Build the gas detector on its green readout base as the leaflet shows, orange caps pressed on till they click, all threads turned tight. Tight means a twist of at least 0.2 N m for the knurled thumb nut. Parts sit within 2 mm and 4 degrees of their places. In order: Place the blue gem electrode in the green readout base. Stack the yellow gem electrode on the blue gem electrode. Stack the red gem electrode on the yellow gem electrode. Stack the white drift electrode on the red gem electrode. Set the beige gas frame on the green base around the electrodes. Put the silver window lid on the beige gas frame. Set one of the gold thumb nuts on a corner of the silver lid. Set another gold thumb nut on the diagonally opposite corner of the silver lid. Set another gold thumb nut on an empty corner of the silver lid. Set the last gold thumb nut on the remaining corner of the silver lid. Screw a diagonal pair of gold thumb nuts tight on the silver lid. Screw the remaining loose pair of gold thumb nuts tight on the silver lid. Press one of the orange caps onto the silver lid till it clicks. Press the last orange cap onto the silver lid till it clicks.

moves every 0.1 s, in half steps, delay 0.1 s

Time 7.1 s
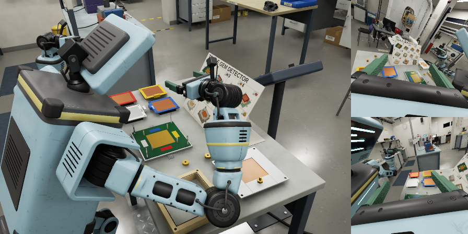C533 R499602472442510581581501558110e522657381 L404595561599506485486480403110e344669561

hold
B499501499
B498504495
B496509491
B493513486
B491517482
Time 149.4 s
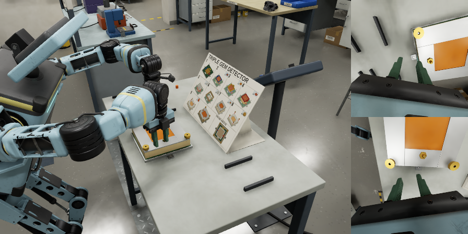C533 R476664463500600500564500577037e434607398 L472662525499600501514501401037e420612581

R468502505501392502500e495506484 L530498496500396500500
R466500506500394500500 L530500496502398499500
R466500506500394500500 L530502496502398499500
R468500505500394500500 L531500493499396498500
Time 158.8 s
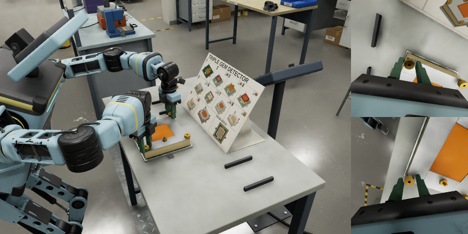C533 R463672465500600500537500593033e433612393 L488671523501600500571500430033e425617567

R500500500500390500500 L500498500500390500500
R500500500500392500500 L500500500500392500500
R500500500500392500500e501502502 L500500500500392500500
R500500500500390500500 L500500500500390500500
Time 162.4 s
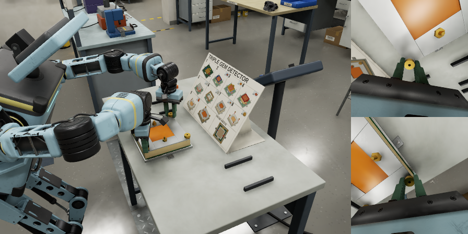C533 R463673465500600500477500403023e432603395 L488671523501600500419501559025e425620568

R498498501500608500500e497482507 L500498500500608500500
R498498501500610500500 L500498500500610500500
R499498503500610500500 L500498500500610500500
R499498503500608500500e496480509 L500498500500608500500
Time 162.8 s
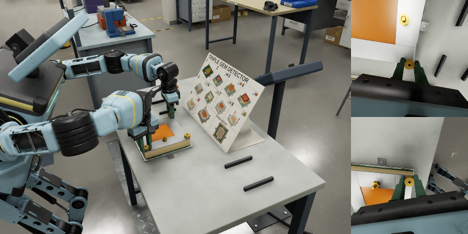C533 R463673465500600500413500451023e431599396 L488671523501600499489501599025e425621568

R499498503500602500500 L500498500500604500500
R499498503500562500500 L500498500500564500500
R501498502500522500500
hold
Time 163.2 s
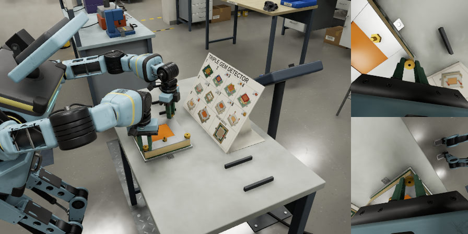C533 R463673464500600499400500508023e430597397 L488671523501600499546500589025e425621568

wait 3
L500496500
hold
hold
R501498502500498500510 L500496500500500500510
L500496500500500500508
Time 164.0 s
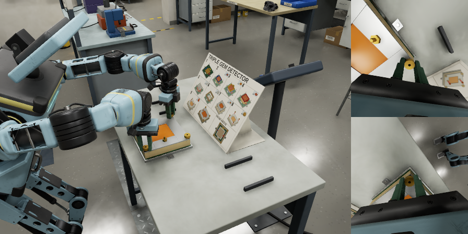C533 R463672465500600500400500509032e430597398 L488671523501600499546500589032e425621568

hold
R500500500500500500500
R500500500500476500500 L500500500500476500500e500492500
R500500500500430500500 L500500500500432500500
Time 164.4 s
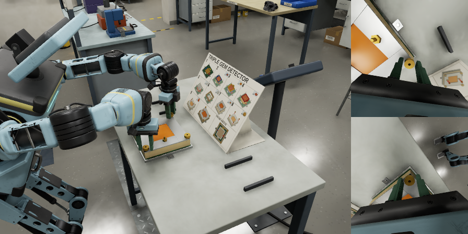C533 R463672465500600500400500501033e431597398 L488671523501600499539500592033e425620567

R499500498500400500500 L498500501500402500500
R499500498500392500500e502514492 L500502500500390500500
R500500500500392500500 L501500502500390500500
R500502500499392498500 L500500500500392500500
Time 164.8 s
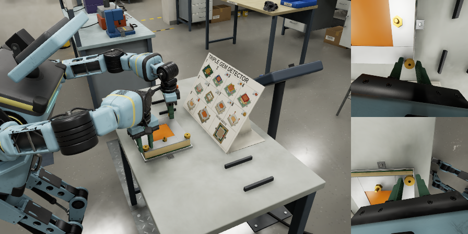C533 R463672465500600500429500429033e431601396 L488671523501600500462501593033e425619568

R500500500500392500500 L500500500500392500500
R500500500500390500500e502508499 L500500500500390500500
R500500500500392500500 L500500500500392500500
R500500500500390500500 L500500500500390500500
